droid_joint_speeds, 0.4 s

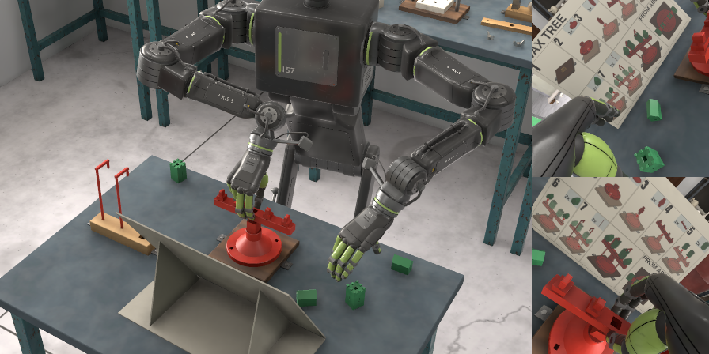R joints 96 15 -104 106 55 -86 107, 483 -4 132, 1 -1 -100, 98 -20 1, 18, tips 15 29 124, 23 62 125, 7 62 125, -10 43 56, -22 42 51. L joints 91 56 -98 87 98 -47 -12, 565 260 132, -1 1 -100, -76 65 1, 96, tips 15 12 123, 21 -106 124, 4 -106 125, -13 -107 122, -28 -104 102. Torso joints 469. Base. Camera 1808 512 1327, -74 -27 -61, -34 94 -1

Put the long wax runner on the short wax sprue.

[-0.04, 0.00, -0.02, 0.00, -0.04, 0.01, 0.02, 0.96, 0.000, 0.000, 0.000, 0.000, 0.000, 0.000, 0.000, 0.000, 0.000, 0.000, 0.000, 0.000, 0.000, 0.000, 0.000, 0.00, 0.00, 0.00, 0.00, 0.00, 0.00, 0.00, 0.00, 0.000, 0.000, 0.000, 0.000, 0.000, 0.000, 0.000, 0.000, 0.000, 0.000, 0.000, 0.000, 0.000, 0.000, 0.000, 0.000, 0.000, 0.000, 0.000]
